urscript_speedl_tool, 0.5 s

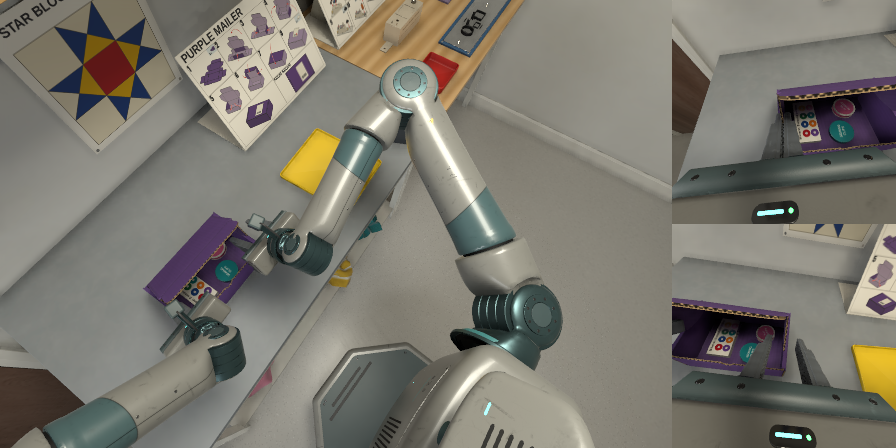R -201 782 326, -62 67 41, 57 1 82, 44. L -336 800 160, -62 67 42, 55 -2 84, 2. Base. Camera 911, 1 91 41, 100 -1 0

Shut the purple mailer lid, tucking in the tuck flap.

speedl(in_tool([0.010, 0.090, -0.035, 0.30, -0.34, 0.36]), a=5) # right
rq_move(168) # right
speedl(in_tool([0.000, 0.001, 0.000, 0.00, 0.00, 0.00]), a=5) # left
rq_move(255) # left
set_base([0.000, 0.000, 0.000])
